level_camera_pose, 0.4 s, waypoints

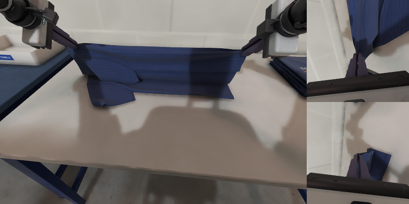R 320 190 476, 8 67 74, -7 74 -66, 7. L -308 191 541, 8 67 74, -7 74 -67, 4. Base. Head 6 42. Camera 373, 0 67 74, 100 0 0
R580548369508567574493574434007 L423548385508567574493574433004 B500500500 E500500

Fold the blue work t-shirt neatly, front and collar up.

R580555362508566574493575434008 L422555378508566575493575434001
